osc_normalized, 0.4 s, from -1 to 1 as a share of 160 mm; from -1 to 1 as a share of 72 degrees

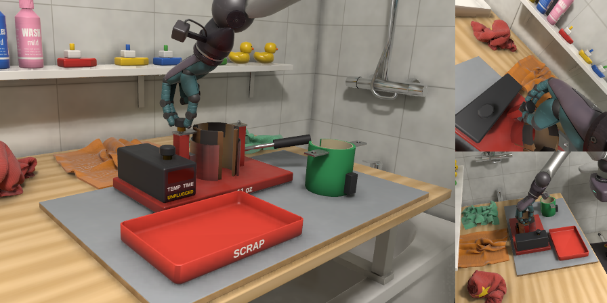R 610 376 158, -1 -1 -100, 97 25 -1, 21, tips 17 28 124, 24 63 125, 6 65 125, -10 40 59, -21 40 53. Camera -112 792 324, 78 -57 -26, -59 -81 4

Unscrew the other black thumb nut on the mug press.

[0.002, 0.004, 0.005, -0.001, 0.002, 0.530, 0.87, 0.000, 0.000, 0.000, 0.000, 0.000, 0.000, 0.000, 0.000, 0.000, 0.001, 0.006, -0.009, -0.003, 0.007, -0.011]
